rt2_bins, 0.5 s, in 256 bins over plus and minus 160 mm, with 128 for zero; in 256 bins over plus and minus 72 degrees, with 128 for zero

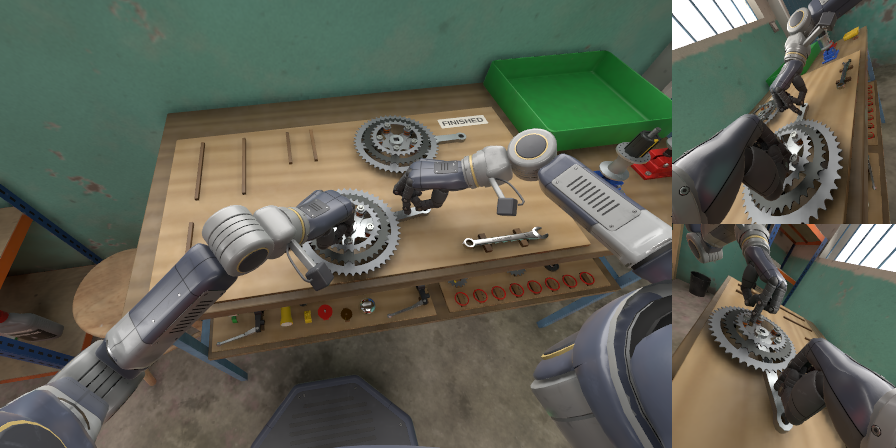R 457 -206 31, 4 34 -94, 37 87 33, 0, tips 21 44 81, 19 37 119, 6 44 74, -10 40 66, -23 39 60. L 401 -75 52, 14 -31 -94, -62 72 -33, 0, tips 21 -45 80, 18 -48 125, 6 -44 74, -10 -40 67, -22 -39 60. Base. Camera 101 -11 537, 55 -8 -83, -15 -99 0

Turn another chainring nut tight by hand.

0 128 128 128 128 128 128 255 128 128 128 128 128 128 128 128 128 128 128 128 128 128 128 112 136 128 128 128 128 255 128 128 128 128 129 128 128 128 128 128 128 128 128 128 128 128 128 128
